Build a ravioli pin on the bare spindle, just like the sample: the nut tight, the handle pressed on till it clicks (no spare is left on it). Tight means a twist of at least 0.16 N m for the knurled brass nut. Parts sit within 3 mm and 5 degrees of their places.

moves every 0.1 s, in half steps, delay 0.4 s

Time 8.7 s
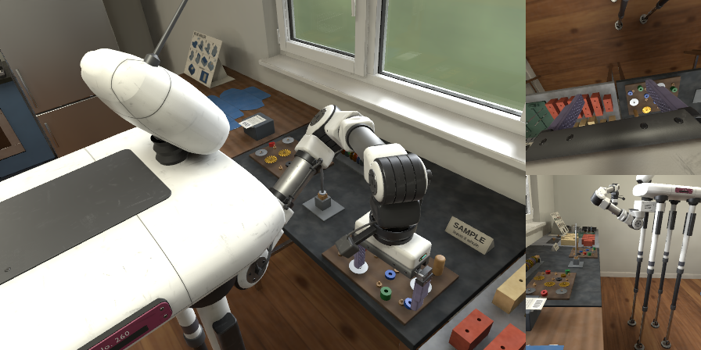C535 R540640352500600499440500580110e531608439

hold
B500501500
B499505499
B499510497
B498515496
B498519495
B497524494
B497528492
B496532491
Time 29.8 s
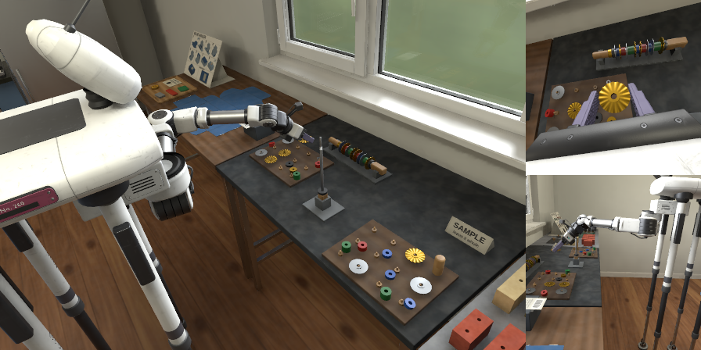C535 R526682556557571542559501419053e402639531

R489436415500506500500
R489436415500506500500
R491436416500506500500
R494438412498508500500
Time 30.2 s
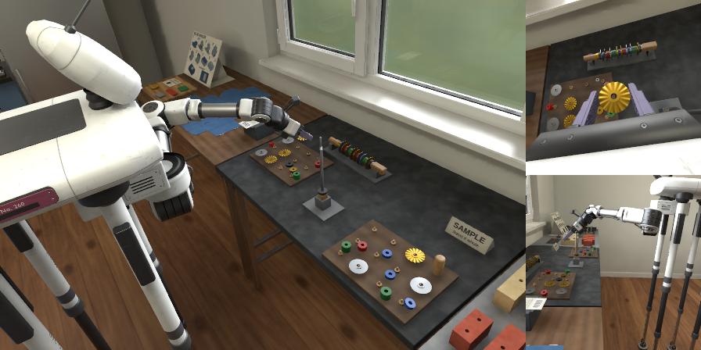C535 R523668538559570539555500416053e399629529

R498442409498508500500e526488502
R510458412500508500500e545494508
R521474417e558482505
R524488432e560488508
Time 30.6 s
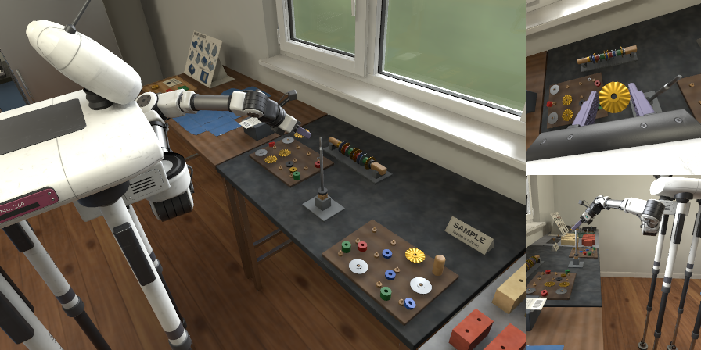C535 R521655520561570537551501414053e398620526

R519494453500502500500e555512513
R511500478e532518512
hold
hold
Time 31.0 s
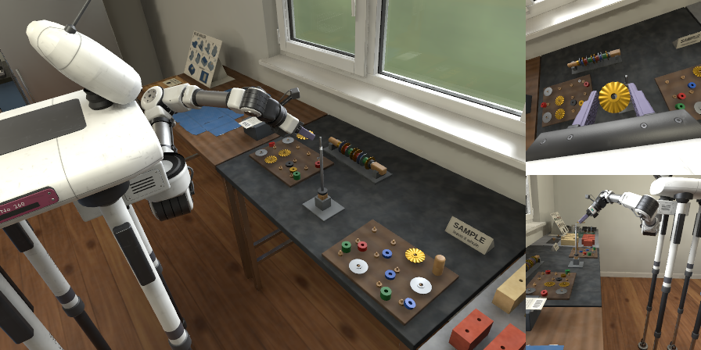C535 R523647502562570534548500412053e406617526

hold
hold
R502500500
R502502500
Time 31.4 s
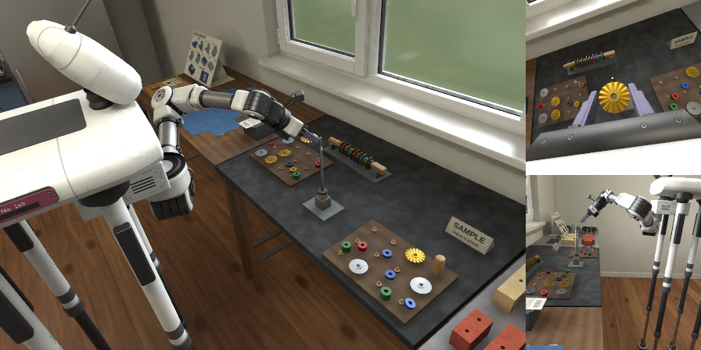C535 R525647497562571533547500412053e414618528

hold
hold
hold
R519498508
R537498519
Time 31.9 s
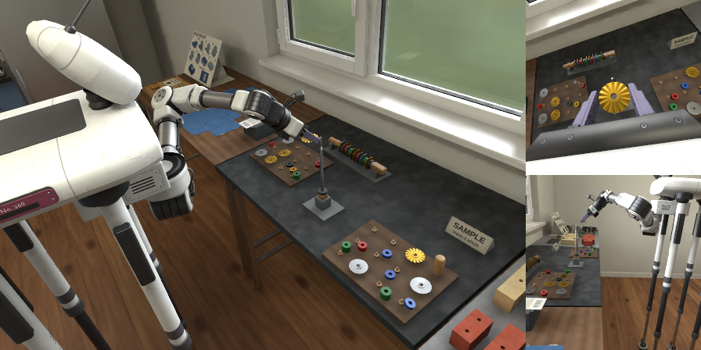C535 R525647497562571533547500412053e414618528

R544502522
R537506519
R522514511
R509526504
R500540500
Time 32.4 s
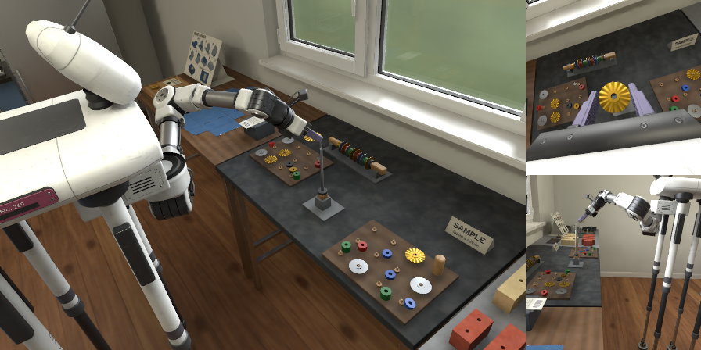C535 R529647499562571533547500412053e417618528

R498552500
R500560500
R500566500
R500576500
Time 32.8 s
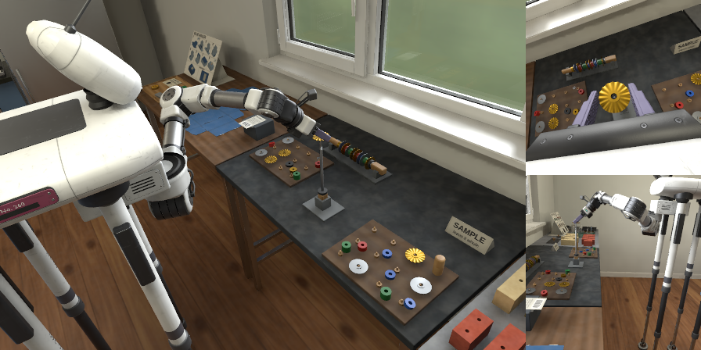C535 R535650502562571533547500412053e420620529

R500588498
R500596498
R499598498
R498596500
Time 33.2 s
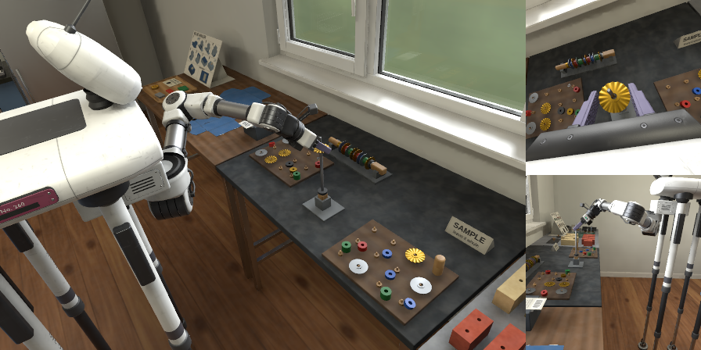C535 R535663502562571534547500412053e421625531

R500592500
R500580498e507544506
R500564498498500500500e501534504
R500544498
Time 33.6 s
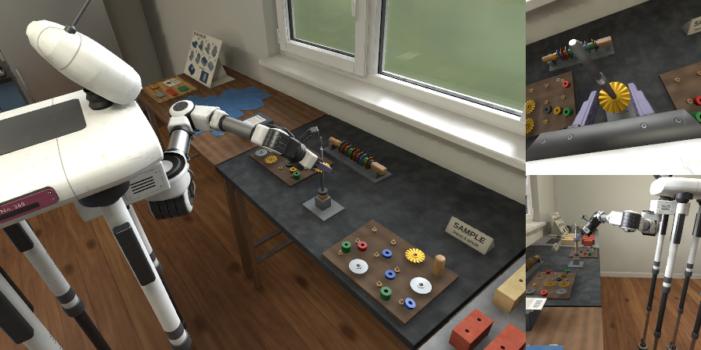C535 R535682502562571534547500412053e423635533

R500528500
R500512500
hold
hold
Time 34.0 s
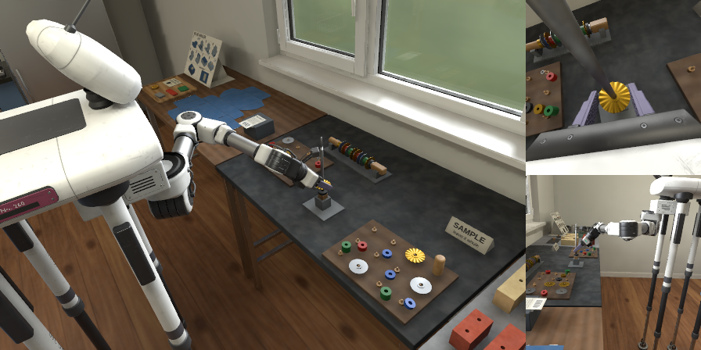C535 R535699502563571533547500412053e424645534

R500500500500500500514
R500500500500500500509
hold
hold
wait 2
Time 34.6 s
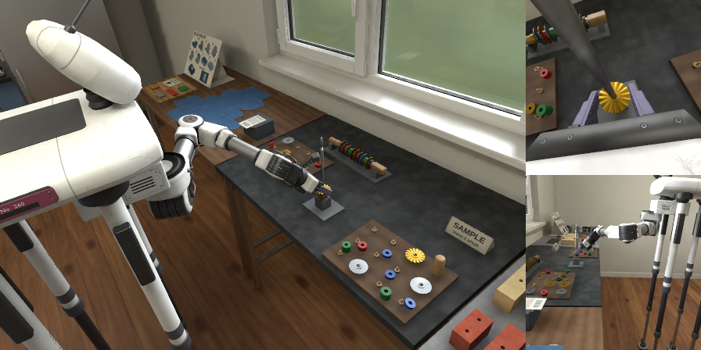C535 R534703502562571533547500412053e424648534

R497500497
R482492490
R466484478500502500476
R459476456
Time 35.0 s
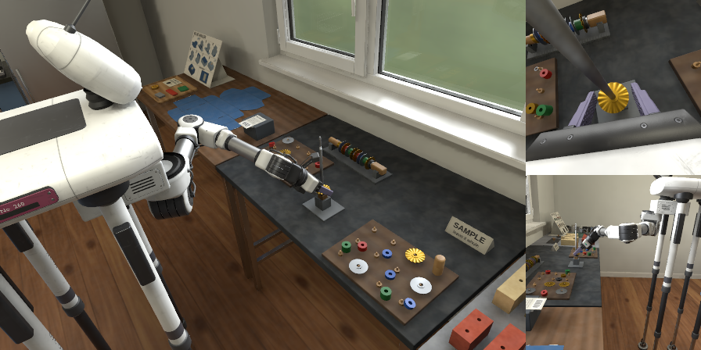C535 R534703502562571533547500412062e424648534

R466474433500504500500
R493480414500508500500e554486498
R522488406500512500500
R537492402500514500500
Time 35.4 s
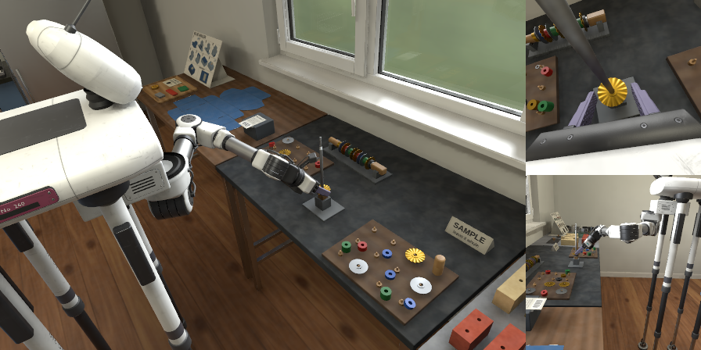C535 R531702500563571533546500411062e422647534

R539494400500512500500
R539494400500512500500e615500471
R539496400500512500500e610496466
R539500402500514500500
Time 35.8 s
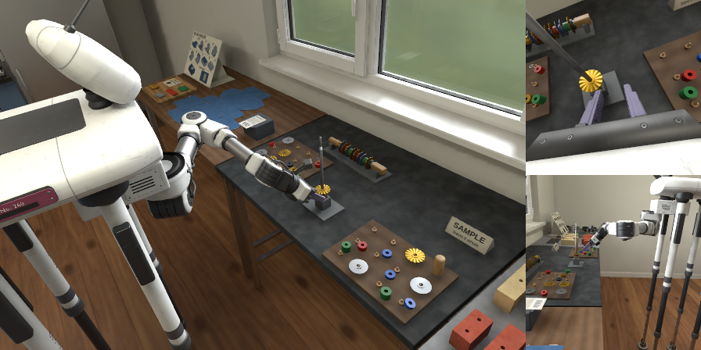C535 R529697483565570529542500409038e431645534

R536512408500514500500
R528540431500512500500
R516564458
R506564481500504500500
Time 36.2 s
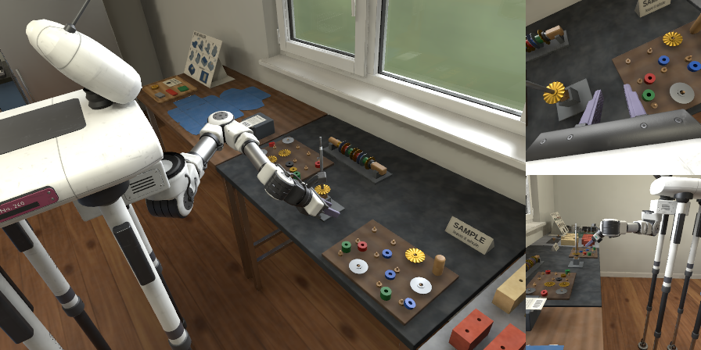C535 R537696462567571523533500406038e455646528

R501546494
R500524500
hold
hold
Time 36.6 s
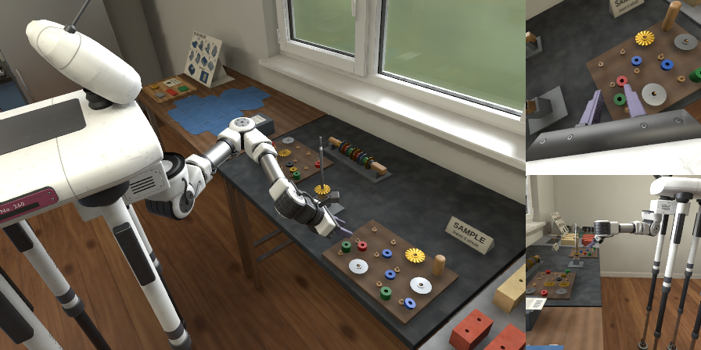C535 R543704447568571518526500403038e470651521

hold
R503512503
R505526503
R505532503e500512498
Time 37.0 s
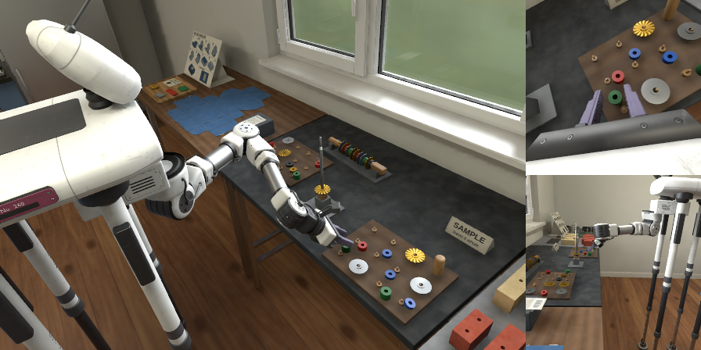C535 R543710446569571518525500403038e471655520

R504530501e502510499
R500528500e503512497
R498524500
R500514500
hold
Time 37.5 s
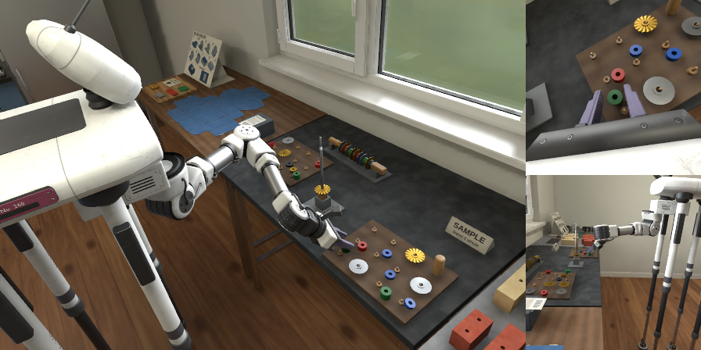C535 R544714447569571518525500403038e471657520

hold
R500500500500500500484
hold
hold
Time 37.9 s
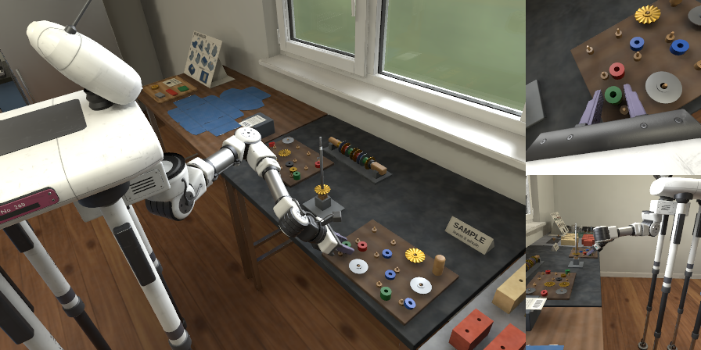C535 R544719447569571518525500403038e471659519

hold
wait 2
R500496500
R500478500500500500496
R500454502
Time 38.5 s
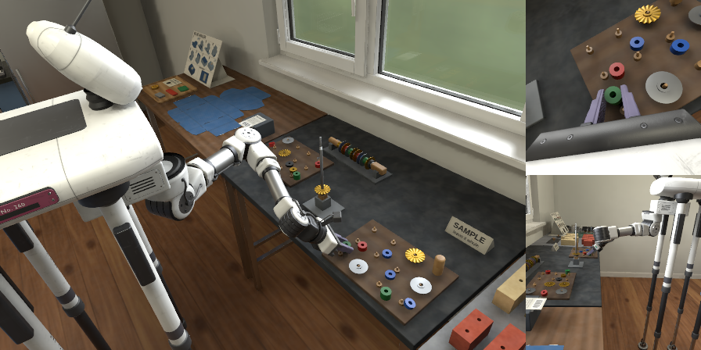C535 R544719447569570518525500403026e471659519

R498428510
R495410521500498500500e478444517
R493404539500494500500e462440524
R490406551500492500500e453442524
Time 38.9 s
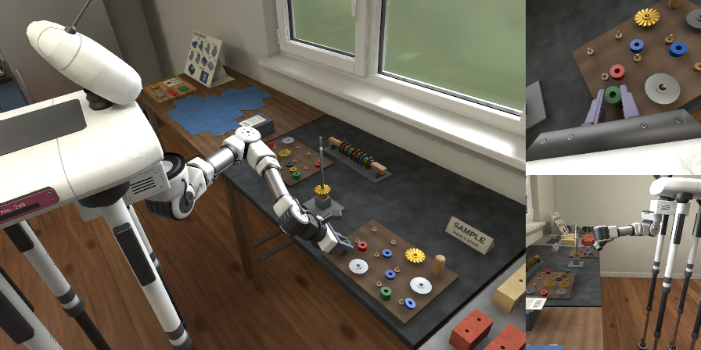C535 R544716447569571518525500403026e471658519

R489410557500490500500e445446524
R488410559500490500500
R488410559500492500500
R488408559500492500500
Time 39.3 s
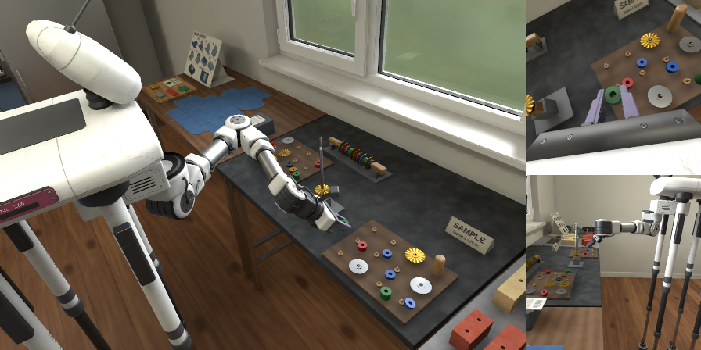C535 R543698453568571519527500404026e466648523

R488410559502492500500
R488410559502490500500
R490410559500490500500
R490410559500492500500
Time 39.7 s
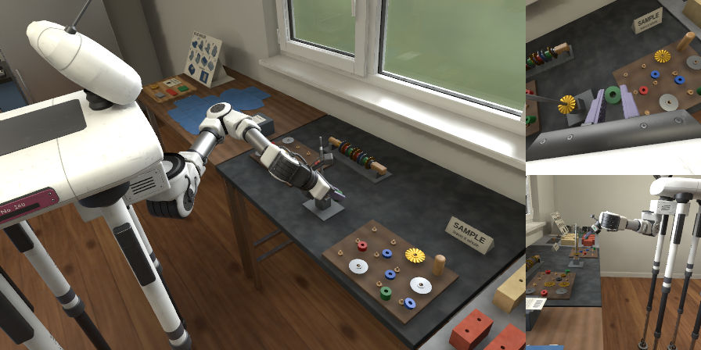C535 R540678465567571523533500406026e454638528

R489414565500490500500
R488422571500488500500
R487446581
R489470584500494500500
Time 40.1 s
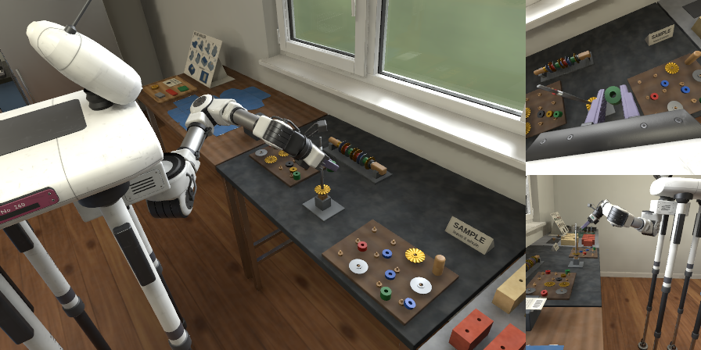C535 R538659477565571528539500408026e443630530

R490492572
R495502550
R498504526502498499500
hold
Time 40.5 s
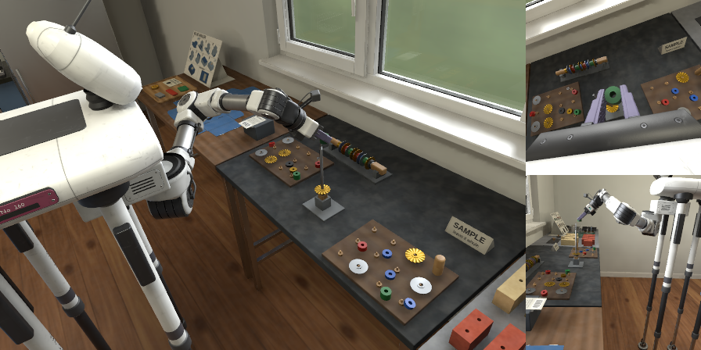C535 R535645493563571531545500411026e432626531

hold
hold
hold
R500514500
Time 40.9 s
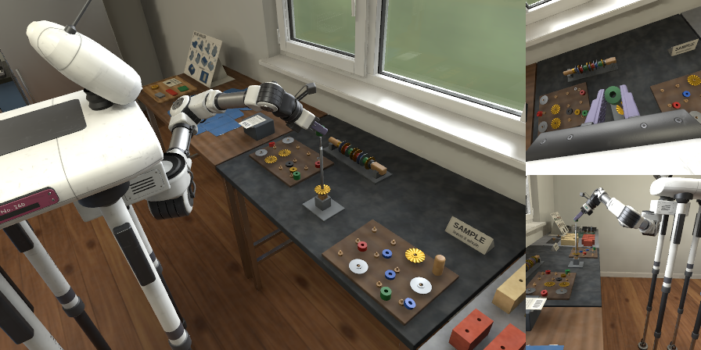C535 R534645502563571533547500411026e425630532

R500528500
R500538500
R500546500
R500554500
R500562500
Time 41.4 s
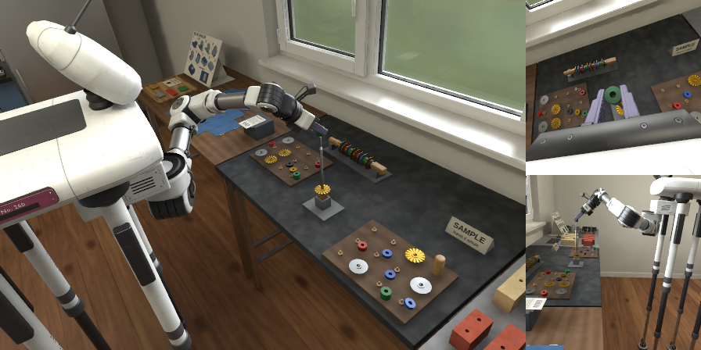C535 R534646502563570533547500412026e425630532

R498574500
R498586500
R500594498
R500598498
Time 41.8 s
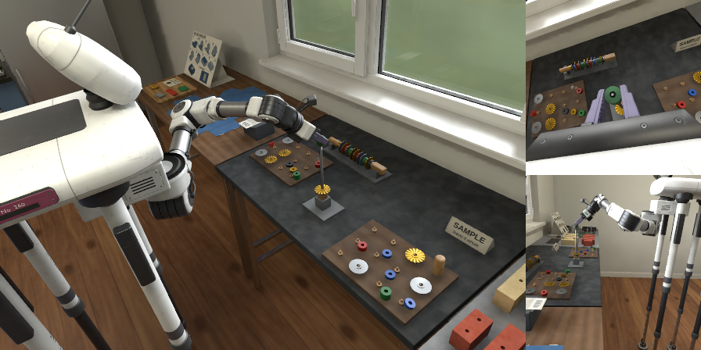C535 R534655502563570533547500412026e424635533

R500598500
R500596500
R500584498
R500566498
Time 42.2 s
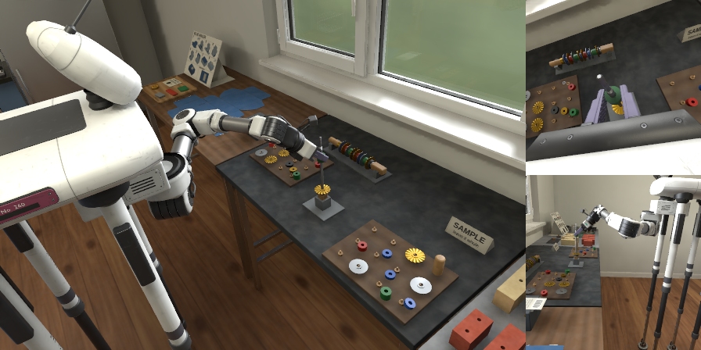C535 R534673502563570533547500412026e423644534

R498546500
R498528500
R500514500
hold
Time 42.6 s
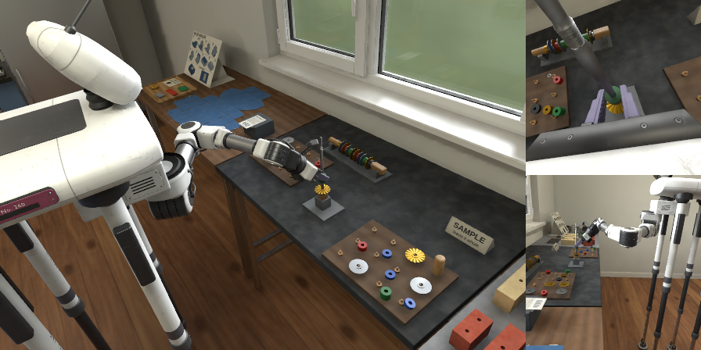C535 R534693502563570533547500412026e423655534

hold
hold
R500500500500500500515
R500500500500500500511
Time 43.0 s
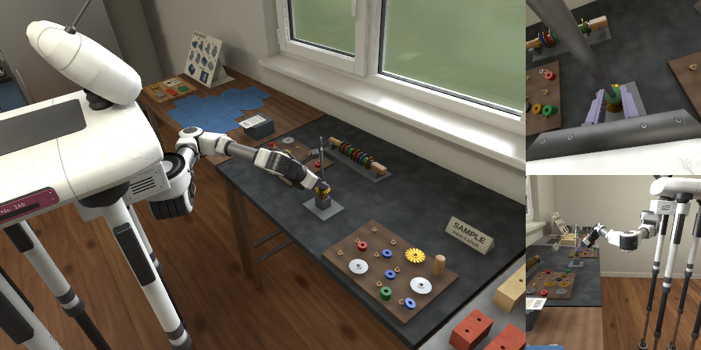C535 R534700502563570534547501412026e422659534

hold
hold
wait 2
R491496496
R473488485e481488502
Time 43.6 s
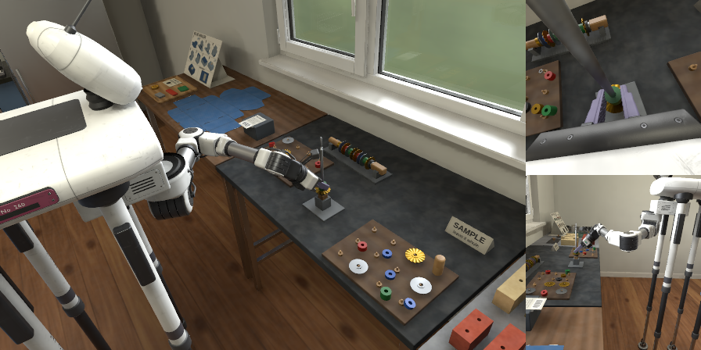C535 R534700502563570533547500412031e422659534

R461482466500502500528e484484500
R458480441e500488502
R475488422500506500500e531500501
R507502409500512500500e571506496
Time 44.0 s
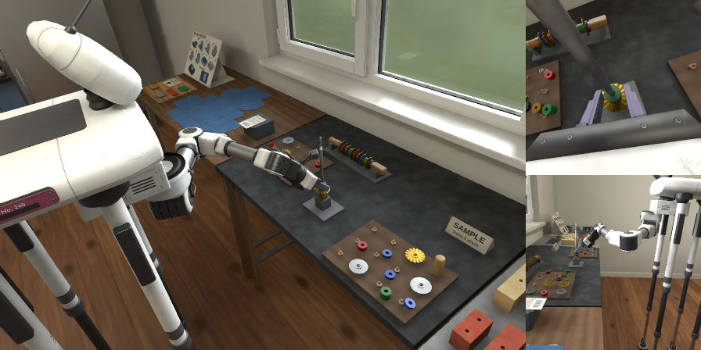C535 R533699501563571533547500412037e422659534

R529514402500514502500e598510494
R535518401500514502500e608510486
R535516401500512500500
R536516399500512500500
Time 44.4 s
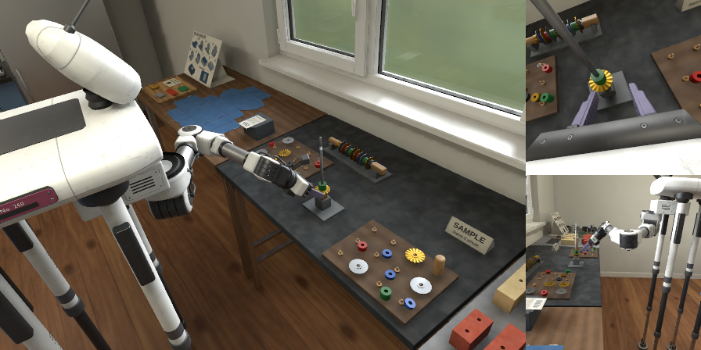C535 R526696488564570531544500410062e422657534

R537518400498514500500
R537516402498514500500
R535516401500514500500
R535518401500516500500e590508447
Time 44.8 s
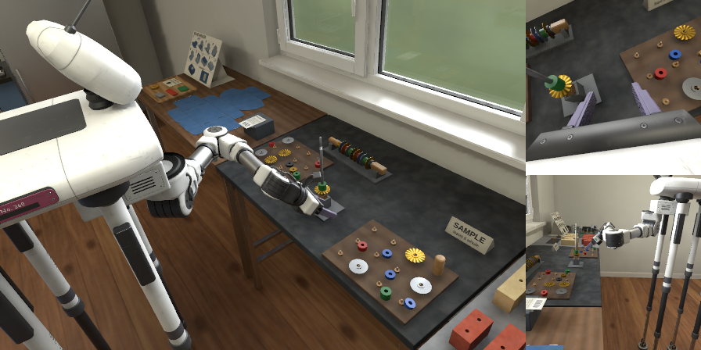C535 R533700467566571525535500406065e444660531

R534522405500514500500
R530526413500510500500
R525528428500508500500
R518526449
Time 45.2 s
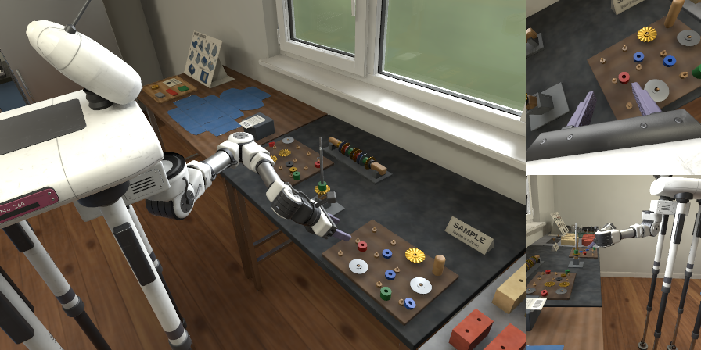C535 R541703446568571518525500403065e466664522

R511516472
R505506489499502498500
R500502498
hold
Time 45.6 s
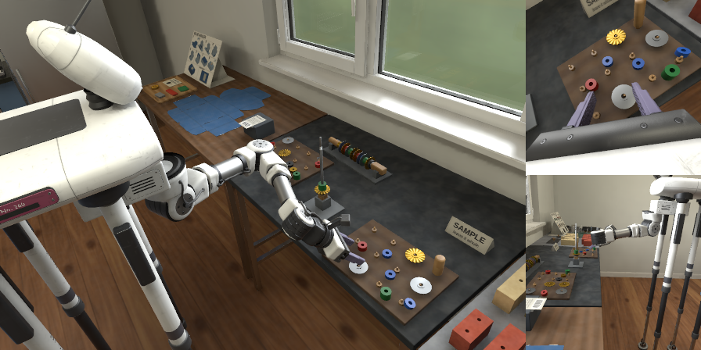C535 R547709429569571513518501402065e481667510

hold
R502518500
R504536501
R504544501
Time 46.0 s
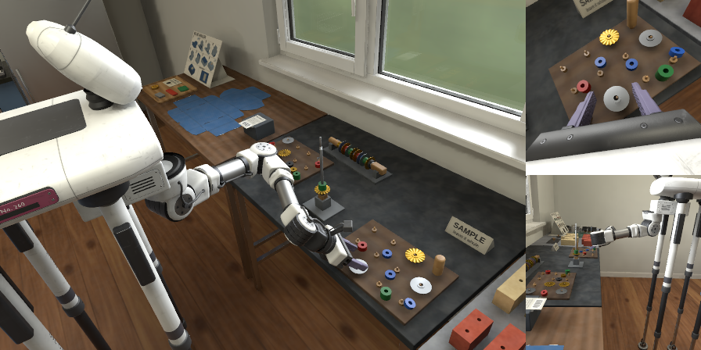C535 R548710427570570512517500401065e484668508

R504538501
R500524500
hold
hold
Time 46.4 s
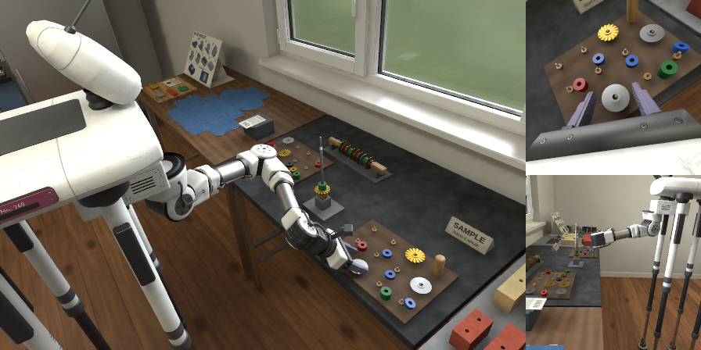C535 R548715427570570512517500401065e483670508

R500500500500500502484
hold
hold
hold
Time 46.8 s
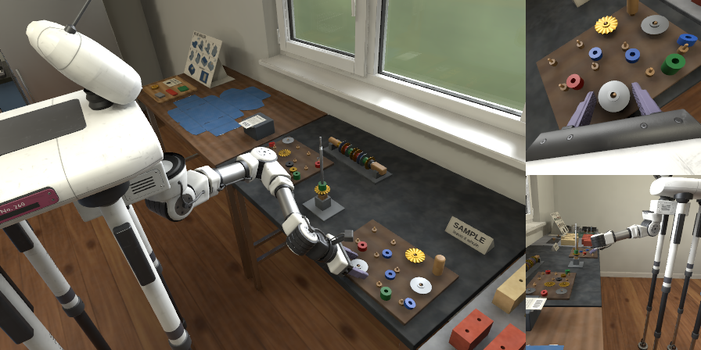C535 R549719427570570512517500401065e483673507

R500496500
R500476500
R499452504500500498496
R497428514e496460516
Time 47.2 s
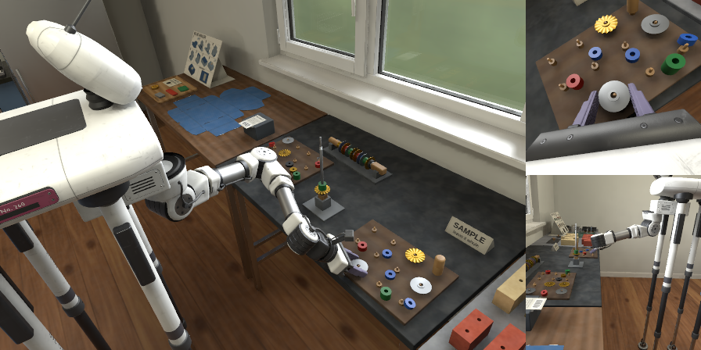C535 R549719427569571512517500401052e483673507

R495414530500496500500
R490412551500492500500
R487420567502490500500
R485422575502490500500
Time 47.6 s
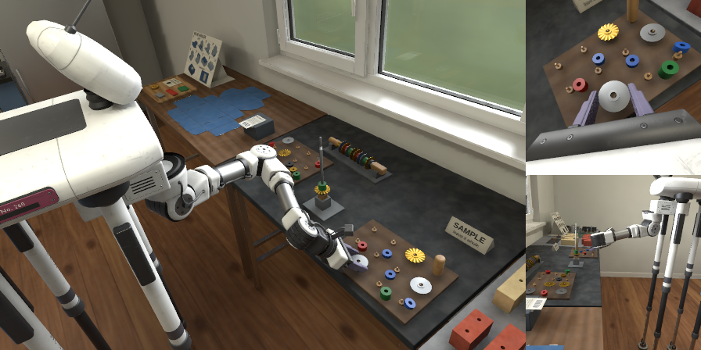C535 R548713427570571512517500401052e483670508

R484422576500490500500
R484424576500490500500
R482424576500490500500
R482424576500490500500
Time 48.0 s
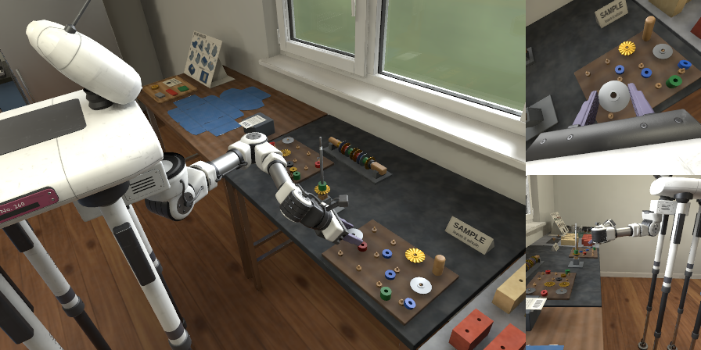C535 R546695439569571516522500403052e478661514

R484424576500488500500
R484424576502488500500
R485422575502490500500
R485424575500490500500
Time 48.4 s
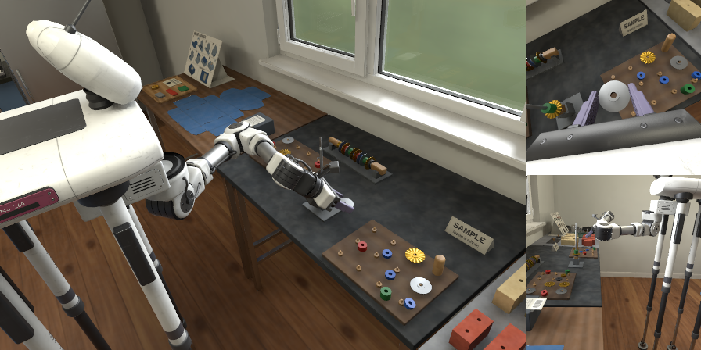C535 R543678455568571520529500404052e466654523

R484424578500490500500
R483430582500488500500
R485438585500488500500
R486458589500490500500
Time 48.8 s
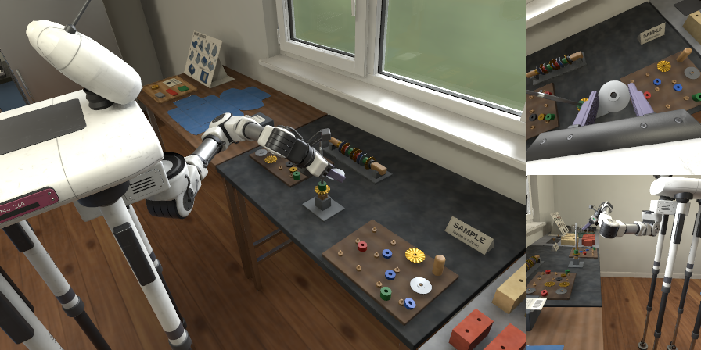C535 R539662471566571526536500407052e455648528

R486478589500492500500
R489494573
R495502550
R499504524502498500500
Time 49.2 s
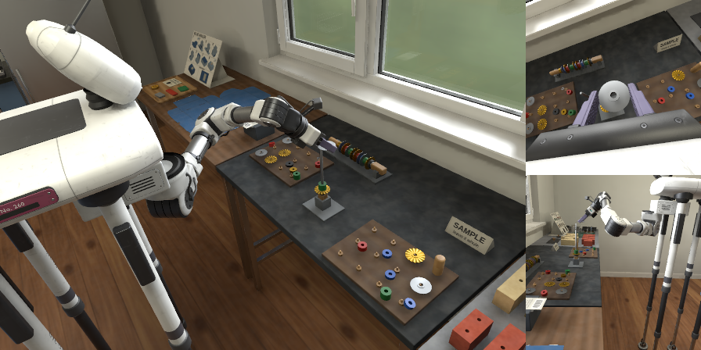C535 R536648488564571530543500410052e444643531

hold
hold
hold
hold
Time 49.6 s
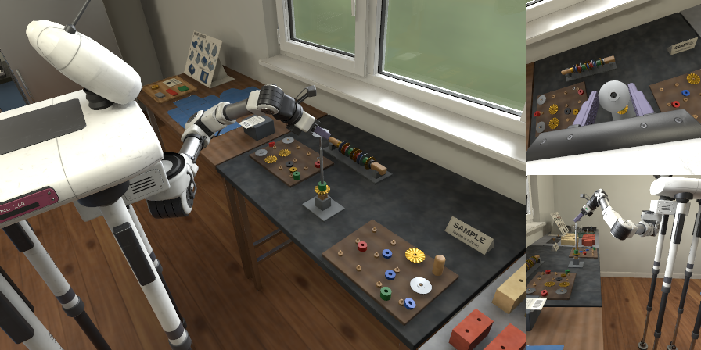C535 R534647502563571532546500411052e434645533

hold
hold
R498500500
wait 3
R500512500
R500526500
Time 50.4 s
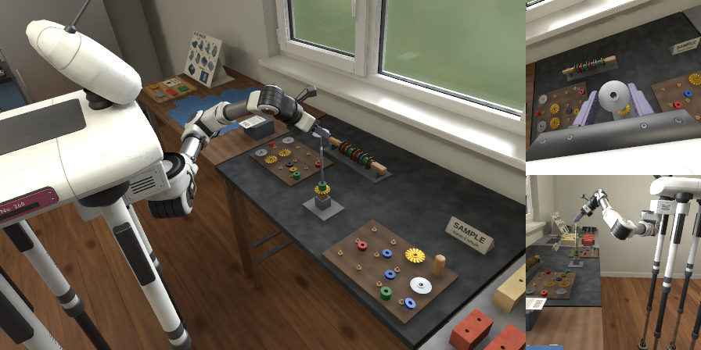C535 R534647502562571533546500411052e433645533

R500536500
R500540500
R500548500
R500556498
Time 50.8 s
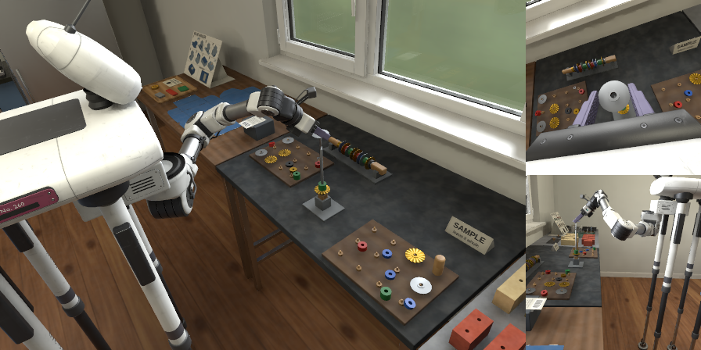C535 R534649502562571533546500411052e433646533

R500566498
R500574500
R500582500
R500588500
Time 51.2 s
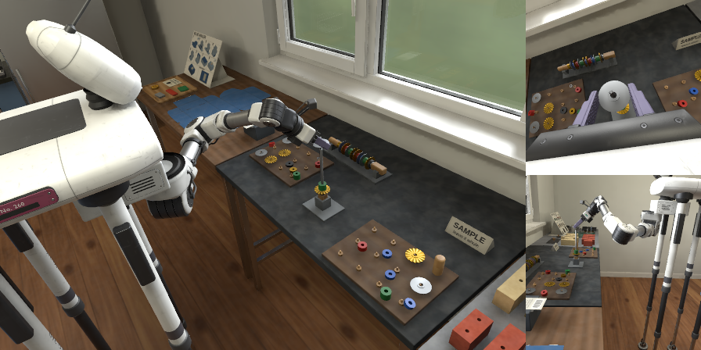C535 R534658502562571533547500412052e431651534

R500592498
R498590500
R499574498
R500556498
